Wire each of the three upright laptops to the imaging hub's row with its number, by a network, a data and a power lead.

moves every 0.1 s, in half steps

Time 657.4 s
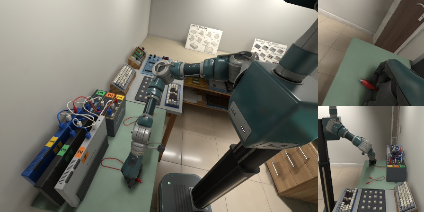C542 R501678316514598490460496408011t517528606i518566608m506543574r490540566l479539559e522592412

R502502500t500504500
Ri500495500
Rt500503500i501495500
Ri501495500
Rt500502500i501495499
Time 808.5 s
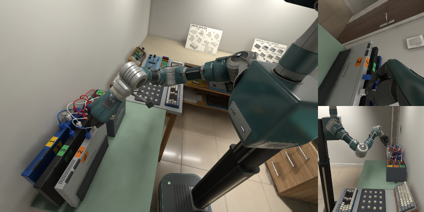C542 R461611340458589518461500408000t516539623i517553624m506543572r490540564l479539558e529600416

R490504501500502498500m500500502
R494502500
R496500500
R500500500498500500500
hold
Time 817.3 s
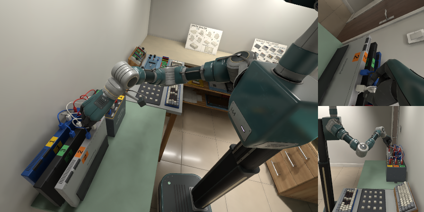C542 R455613342460590518460500408006t515532624i516561625m506544575r490540566l479539559e528599416

R515498493
R523496490
R531494487
R539492485
R543488482
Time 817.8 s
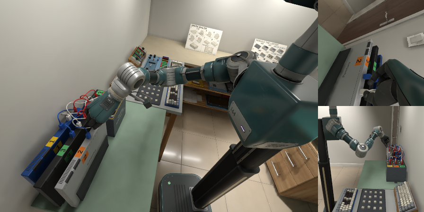C542 R461612339460590518460500408006t515532624i516561625m506544575r490540566l479539559e529600416

R539486485
R525490490
R512496495
hold
hold
R506498498502492506500t500494500i499506500
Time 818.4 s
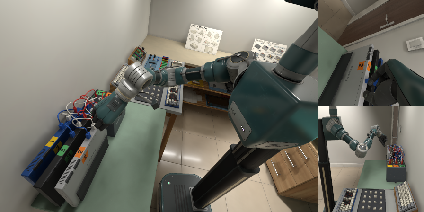C542 R466610338460590518460500408006t515532624i516561625m506544575r490540566l479539559e530601416

R510496497505484512500t500490500i499510500
R514494497505480516500
R516492497505482516500
R520490496503482516500i500502500
R520488494503482514500
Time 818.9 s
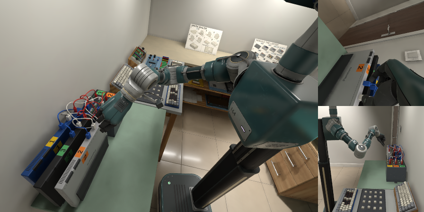C542 R469608337446583514474500403020t515522624i515571625m506544575r490540566l479539559e532600420

R520488496503482514500
R520486496503484516500
R520488496503484516500
R518488497501484514500
R516490499501484514500
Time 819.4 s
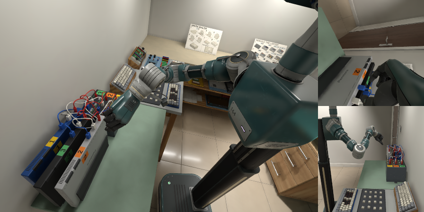C542 R473605336434575507490500401021t515522624i515572625m506544575r490540566l479539559e536599425

R514490501501484514500
R512490499501484514500
R508492499501484514500
R508496499499484514500
R506498500499486512500
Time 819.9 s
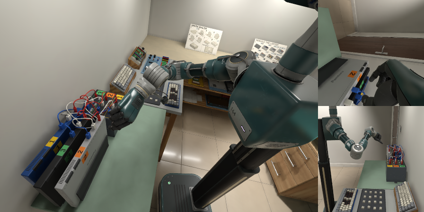C542 R475603336425566497504500400021t515522624i515572625m506544575r490540566l479539559e540598431

R504498500499492508500
hold
hold
hold
hold
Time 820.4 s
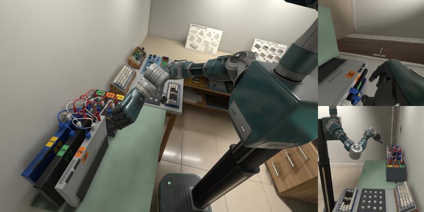C542 R475603337422563494508500400021t515522624i515572625m506544575r490540566l479539559e541597432

hold
hold
hold
hold
